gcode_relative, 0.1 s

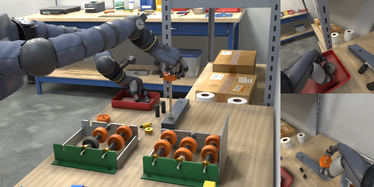R 679 68 186, -2 39 -92, 100 7 1, 41, tips 15 19 124, 24 74 125, 6 75 125, -10 43 56, -22 42 51. L 549 249 21, 44 -11 -89, -25 -97 0, 29, tips 15 -16 124, 15 -76 125, 6 -45 63, -10 -43 56, -22 -41 51. Base. Camera 805 -1070 523, -19 92 -33, 98 18 -4

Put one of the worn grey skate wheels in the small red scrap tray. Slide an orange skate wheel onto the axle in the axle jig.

T1 G91 G1 X-0.2 Y0.5 Z-21.7 A0.0 B0.0 C0.0 S26.1
T2 G91 G1 X0.1 Y0.0 Z8.9 A0.0 B0.0 C0.0 S34.1
T2 M100 (thumb) 0.1 1.5 0.1
T2 M100 (index) -0.2 -0.9 0.1
